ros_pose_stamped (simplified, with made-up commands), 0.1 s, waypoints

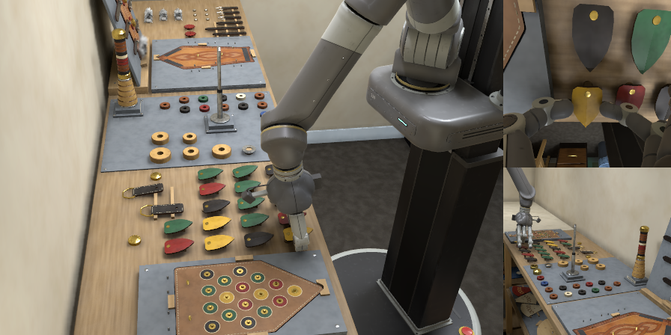R 435 141 26, -17 -1 -99, -22 -98 4, 34, tips 0 -30 158, 30 116 164, 0 27 160, -30 116 165. Base. Camera 864 953 861, -30 -75 -59, -93 36 2
pose: {position: {x: 0.4348, y: 0.1408, z: 0.0257}, orientation: {x: 0.990, y: -0.110, z: -0.082, w: 0.013}}
gripper: {position: 0.0338}
thumb: {thumb_x: 0.0000, thumb_y: -0.0302, thumb_z: 0.1580}
index: {index_x: 0.0303, index_y: 0.1157, index_z: 0.1640}
middle: {middle_x: 0.0000, middle_y: 0.0269, middle_z: 0.1604}
ring: {ring_x: -0.0303, ring_y: 0.1159, ring_z: 0.1645}
base: {forward: 0.0000, left: 0.0000, turn_left: 0.000}

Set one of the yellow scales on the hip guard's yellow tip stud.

pose: {position: {x: 0.4562, y: 0.1969, z: 0.0557}, orientation: {x: 0.990, y: -0.110, z: -0.081, w: 0.013}}
gripper: {position: 0.0301}
thumb: {thumb_x: 0.0000, thumb_y: -0.0288, thumb_z: 0.1574}
index: {index_x: 0.0303, index_y: 0.1161, index_z: 0.1637}
middle: {middle_x: 0.0000, middle_y: 0.0252, middle_z: 0.1598}
ring: {ring_x: -0.0303, ring_y: 0.1197, ring_z: 0.1613}
base: {forward: -0.0002, left: 0.0000, turn_left: 0.000}
